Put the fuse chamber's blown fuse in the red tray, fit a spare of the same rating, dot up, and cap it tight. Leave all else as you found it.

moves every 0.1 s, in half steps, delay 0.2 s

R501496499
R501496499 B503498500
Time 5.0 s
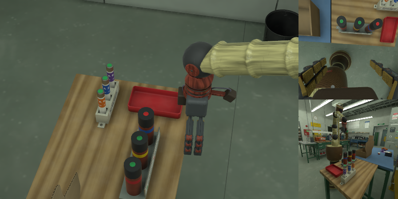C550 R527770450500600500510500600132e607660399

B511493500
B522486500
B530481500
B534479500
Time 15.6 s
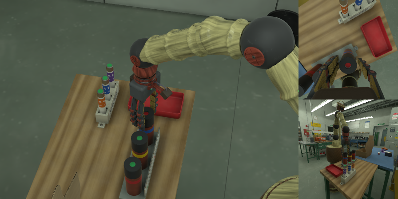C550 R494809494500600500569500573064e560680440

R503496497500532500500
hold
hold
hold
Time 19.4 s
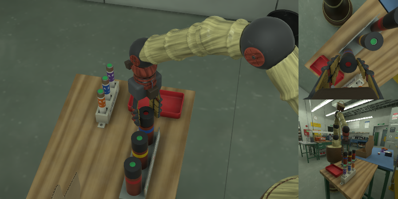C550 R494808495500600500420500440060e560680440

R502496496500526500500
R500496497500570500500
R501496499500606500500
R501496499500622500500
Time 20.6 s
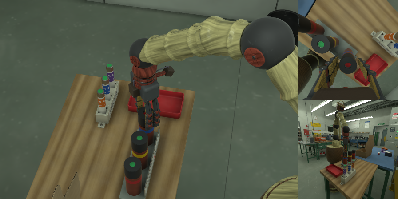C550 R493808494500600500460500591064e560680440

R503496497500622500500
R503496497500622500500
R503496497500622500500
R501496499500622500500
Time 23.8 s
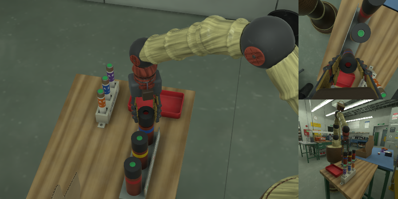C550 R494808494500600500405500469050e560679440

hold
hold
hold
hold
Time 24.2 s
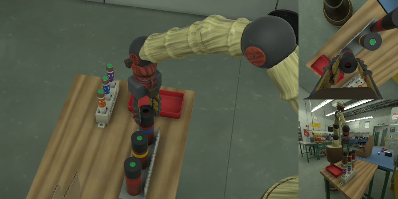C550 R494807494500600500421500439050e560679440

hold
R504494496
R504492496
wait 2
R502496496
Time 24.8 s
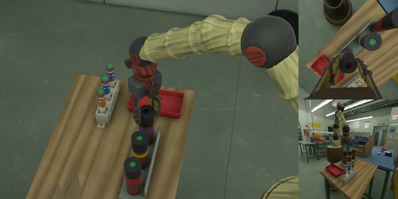C550 R494806494500600500420500440050e560678439

hold
hold
R503478497499516501500
R503454497500540500500
R496430498501570501500
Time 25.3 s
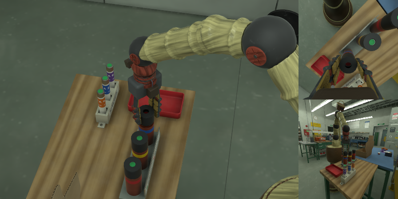C550 R494806494501600500420501440050e561678439

R485424495500590500500
R462450492500606500500
R438488490499612499500
R418530487499616499500
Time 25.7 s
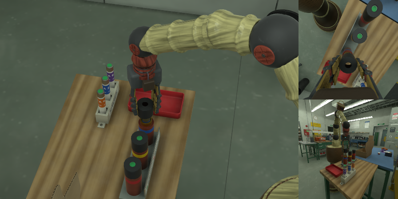C550 R493795494499600500402500478050e564675436

R408552485500616500500
R415574484503614500500
R432588484501612501500
R455602488501606501500
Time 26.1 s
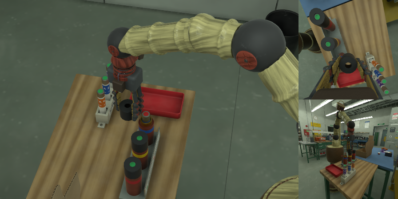C550 R477799492501600500416501555050e553681439

R472610494501600501500
R486612494501590501500
R494610497503580503500
R500590497503558503500
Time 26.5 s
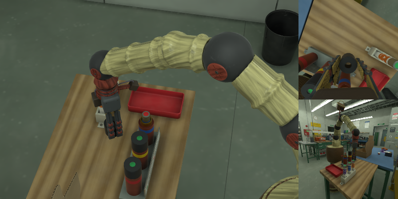C550 R466819490502600500475501597050e540694443

R506566497501534501500
R504532499500516503500
R504510499
hold
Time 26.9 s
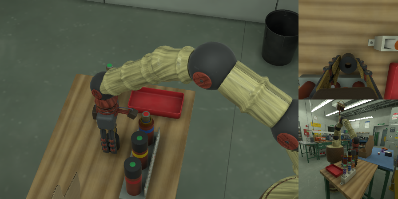C550 R465838490501600500517500598050e534703446

hold
hold
hold
R501498499500500500517
hold
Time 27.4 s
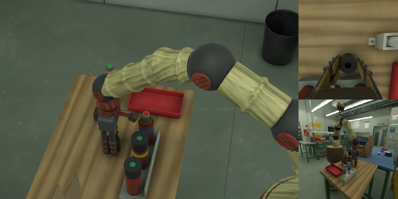C550 R465839490500600500520500598050e534704447

hold
hold
hold
hold
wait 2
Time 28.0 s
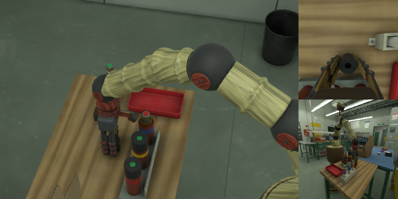C550 R465840490500600500520500598062e534704447

hold
hold
R503470497
R503440497
R506406500500500497500
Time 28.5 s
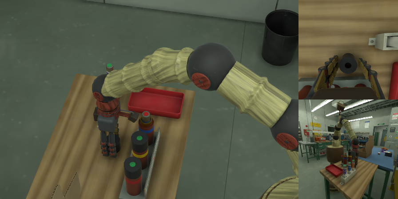C550 R465840490500600500520500598067e534704447

R514392500499500490493
R527388505496500479500
R541400508494500467488
R549418511491500459500
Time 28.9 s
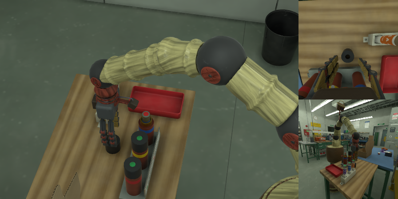C550 R467822490504600499520500598067e538697444

R552434511492500457483
R555444511492500457500
R556448510491500459490
R556452510491500459500
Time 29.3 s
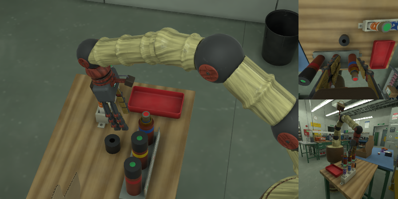C550 R476806493529595494520500598051e537696445

R554464507494500462497
R547488502495500472500
R537510498498500483500
R524514496
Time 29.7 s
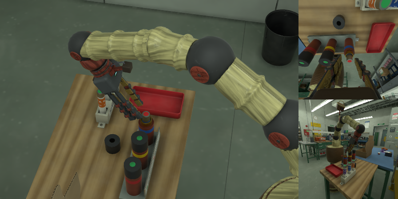C550 R487798495552585489520500598044e533701449

R510506496
hold
hold
hold
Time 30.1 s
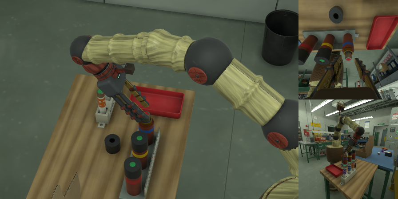C550 R490801495556582488520500598044e533703450

R509506497500500500497
R514514497500500500495
R518518496
R514512497
R510506496
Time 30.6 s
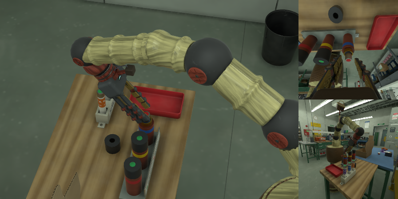C550 R491802495557582488520500598043e533703450

R504500499
hold
R503496497500500500475
R503496497
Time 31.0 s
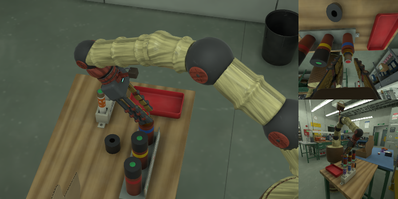C550 R493805495557582488520500598039e533703450

hold
hold
hold
hold
hold
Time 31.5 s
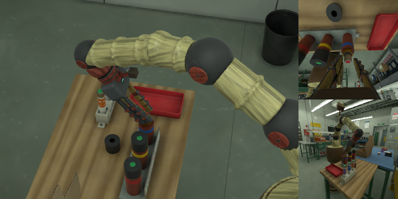C550 R493805495557582488520500598033e533703450

hold
hold
hold
hold
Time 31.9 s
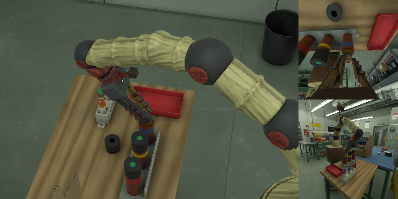C550 R493805495557582488520500598024e533703450

hold
R503470497
R503442497
R501410499
R503394497
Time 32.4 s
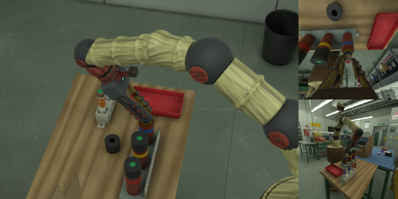C550 R493802495557581488520500598024e533703450

R500386500
R500386500500500500500
R501388501500500500500
R503392509501500504500
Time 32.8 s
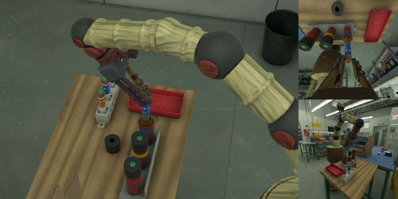C550 R493782495556582489520500598024e538695447

R511422531503500514500
R519466557505500523500
R524520574505500528500
R521560580508500531500
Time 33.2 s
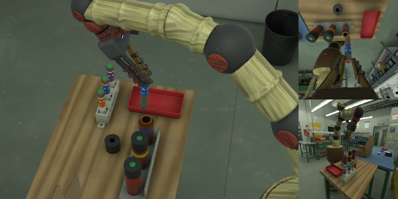C550 R494764499551586490520500598024e543689446

R521584577506500533500
R520586575508500534500
R521584577508500534500
R522584578509500533500
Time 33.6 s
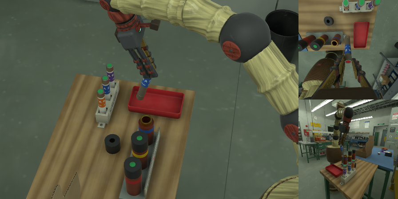C550 R498777515532595493520501598024e551686451

R521584574508500531500
R518580565509500530500
R512564544507500524500
R508546523505500517500
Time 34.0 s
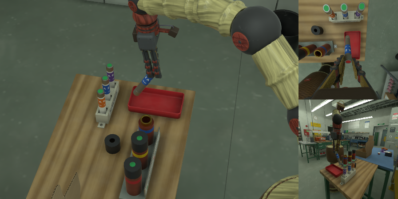C550 R502794531510599497520501598024e558687458

R503522506
hold
hold
R503496497
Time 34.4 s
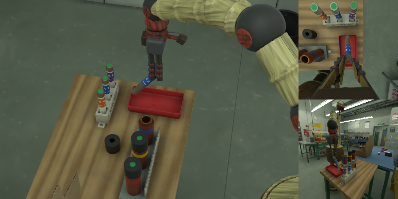C550 R503803536500600500520500598024e561689461

hold
hold
R503516497
R507534496
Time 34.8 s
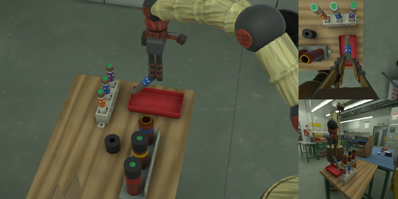C550 R503803536501600500520500598024e561689461

R516552496
R524550496
R534548492
R540542490
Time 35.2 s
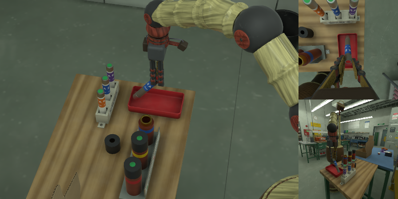C550 R505811536501600500520500598024e560691463

R543546487
R540552490
R531556492
R526556492
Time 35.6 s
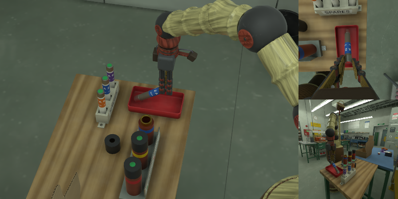C550 R512821534500600500520500598024e562692464

R520554492
R516550493
R510542496
R506532497
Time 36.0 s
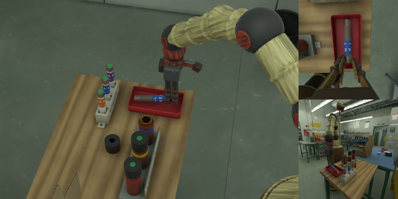C550 R517833533500600500520500598024e562696467

R503516497
hold
R501496499
hold
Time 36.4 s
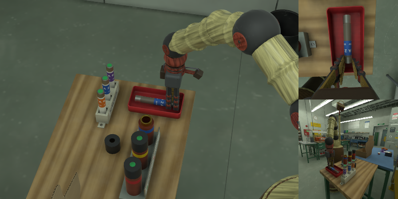C550 R517839533500600500520500598024e561700469

hold
hold
R501496499500502500514
hold
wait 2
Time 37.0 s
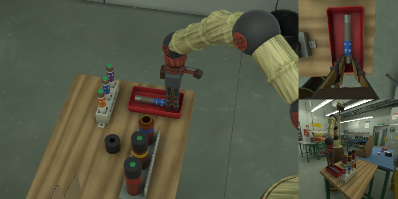C550 R517839533500600500520500598024e561700469

hold
hold
hold
hold
hold
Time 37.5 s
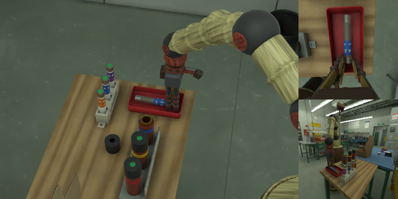C550 R517839533500600500521500598027e561700469

hold
hold
hold
R503470497
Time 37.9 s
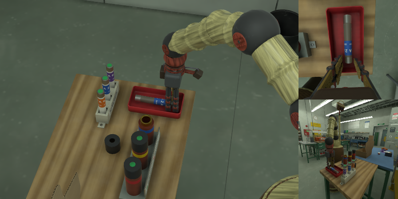C550 R517839533500600500521500598038e561700469

R500442497
R489408500
R476396498
R446398502
R422412503500498500503
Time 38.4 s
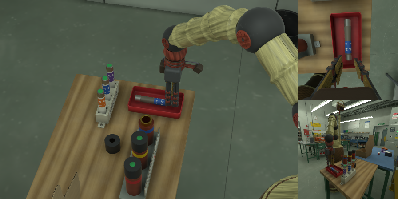C550 R517830533500600500521500598038e563695466

R401430504499498499503
R395438503
R392446503
R391450502
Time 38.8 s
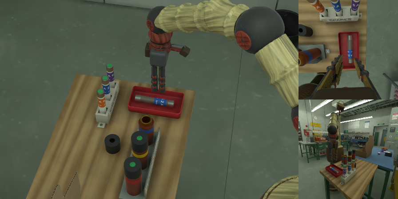C550 R503812534500600500520500598038e559692462

R391456502
R394462502
R395472503
R402482502
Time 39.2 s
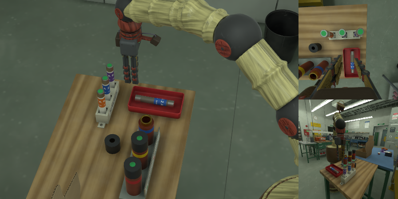C550 R481802535501600500520500598041e548699463

R428500500
R456514498
R484514498
hold
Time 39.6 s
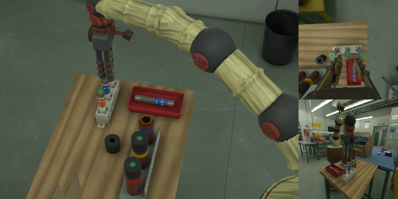C550 R461799536501600499520500598041e537712466

hold
R503496497
hold
R501508499
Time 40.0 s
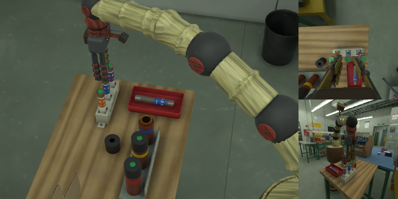C550 R459801536501600500520500598041e535714466

R503528497
R504542496
R504544496
R503528497
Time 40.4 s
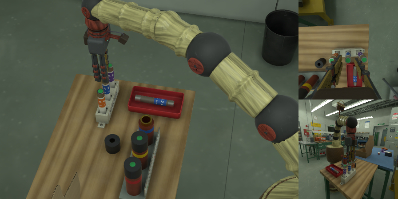C550 R459803536501600500520500598041e535715467

R503512497
hold
hold
R503496497501500501473
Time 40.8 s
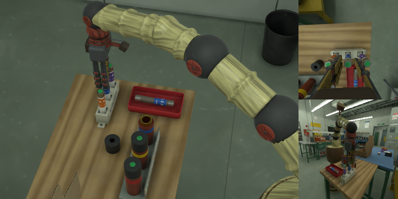C550 R459810537501600500520500598041e534717467

R503496497
hold
hold
hold
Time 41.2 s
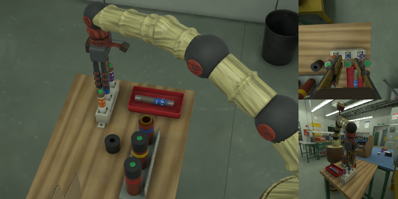C550 R459810536500600500520500598041e535717467

hold
hold
hold
hold
